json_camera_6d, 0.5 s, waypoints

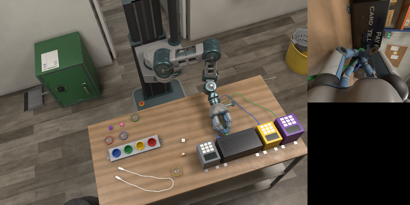R 398 158 1462, 29 93 -24, -70 3 -72, 0, tips 0 -11 155, 9 0 155, 0 8 154, -11 0 155. Base. Camera 2186, -12 -52 -84
{"arm": {"position": [0.398, 0.158, 1.462], "rotation": [0.658, -0.374, -0.653, -0.696, 0.028, -0.718], "gripper": 0.000, "thumb": [0.000, -0.011, 0.155], "index": [0.009, 0.000, 0.155], "middle": [0.000, 0.008, 0.154], "ring": [-0.011, 0.000, 0.155]}, "base": [0.000, 0.000, 0.000]}

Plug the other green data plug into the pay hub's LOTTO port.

{"arm": {"position": [0.398, 0.177, 1.450], "rotation": [0.658, -0.374, -0.654, -0.697, 0.027, -0.717], "gripper": 0.000, "thumb": [0.000, -0.007, 0.154], "index": [0.004, 0.000, 0.153], "middle": [0.000, 0.005, 0.153], "ring": [-0.005, 0.000, 0.153]}, "base": [0.000, 0.000, 0.001]}
